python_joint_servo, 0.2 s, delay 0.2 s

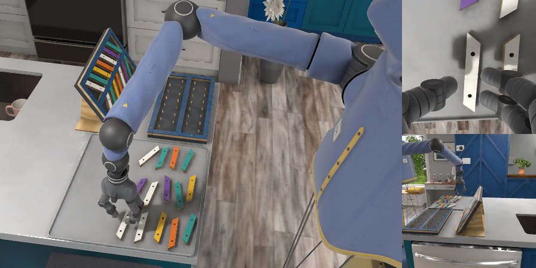R joints 97 13 -113 93 -69 6 -5, 758 40 983, -1 -1 -100, -99 11 1, 26, tips 0 -25 176, 15 23 178, -15 24 178. Torso joints 843. Base. Camera 482 886 2149, 4 -74 -67, -99 -11 6
arm.servo_j([1.689, 0.233, -1.976, 1.624, -1.201, 0.101, -0.081])
arm.gripper.move(0.026)
arm.move_thumb(0.000, -0.025, 0.176)
arm.move_index(0.015, 0.023, 0.178)
arm.move_middle(-0.015, 0.024, 0.178)
torso.move(0.843)
base.move(0.000, 0.000, 0.000)

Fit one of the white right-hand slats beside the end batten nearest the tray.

arm.servo_j([1.685, 0.236, -1.976, 1.628, -1.193, 0.086, -0.078])
